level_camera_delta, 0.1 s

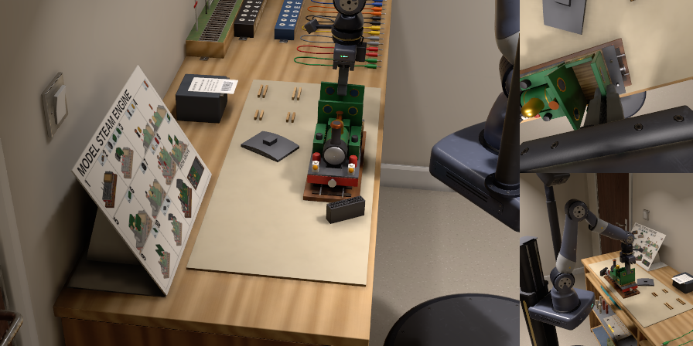R 187 900 1769, -3 100 1, 15 0 99, 5. Base. Camera 1904, 0 54 84, 100 0 0

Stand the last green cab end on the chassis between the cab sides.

R501503500500500500495 B500500500
